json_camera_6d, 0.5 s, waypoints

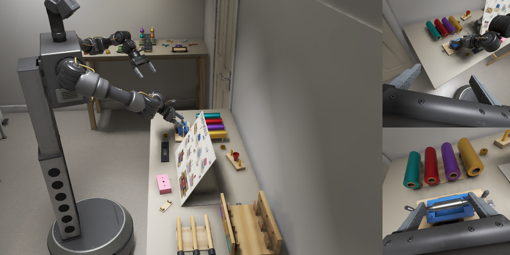R -54 -32 2009, 76 51 40, 10 52 -85, 95. L -278 -345 2119, 58 82 0, -59 42 -69, 110. Base. Camera 1968, 0 -85 -53
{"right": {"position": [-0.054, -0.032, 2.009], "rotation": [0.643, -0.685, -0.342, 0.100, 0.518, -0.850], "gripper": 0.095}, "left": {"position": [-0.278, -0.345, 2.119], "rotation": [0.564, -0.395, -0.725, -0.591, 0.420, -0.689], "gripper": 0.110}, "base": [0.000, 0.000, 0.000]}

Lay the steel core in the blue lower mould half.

{"right": {"position": [-0.055, -0.020, 2.017], "rotation": [0.644, -0.682, -0.346, 0.091, 0.518, -0.851], "gripper": 0.085}, "left": {"position": [-0.278, -0.345, 2.118], "rotation": [0.564, -0.395, -0.725, -0.591, 0.420, -0.689], "gripper": 0.110}, "base": [0.000, 0.000, 0.000]}
